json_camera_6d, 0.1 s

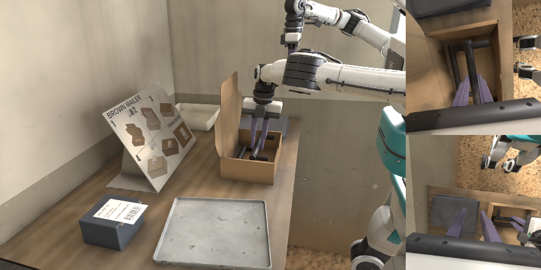R 346 -232 1166, 5 92 39, -35 38 -85, 40. L 196 36 1064, -3 91 42, 95 16 -28, 21. Base. Camera 537, -5 -92 -39
{"right": {"position": [0.346, -0.232, 1.166], "rotation": [0.934, 0.099, -0.344, -0.354, 0.384, -0.853], "gripper": 0.040}, "left": {"position": [0.196, 0.036, 1.064], "rotation": [0.323, -0.385, 0.865, 0.946, 0.162, -0.281], "gripper": 0.021}, "base": [0.000, 0.000, 0.000]}

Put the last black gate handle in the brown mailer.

{"right": {"position": [0.346, -0.232, 1.166], "rotation": [0.934, 0.099, -0.344, -0.354, 0.384, -0.853], "gripper": 0.040}, "left": {"position": [0.198, 0.074, 1.080], "rotation": [0.323, -0.387, 0.863, 0.946, 0.165, -0.280], "gripper": 0.000}, "base": [0.000, 0.000, 0.000]}
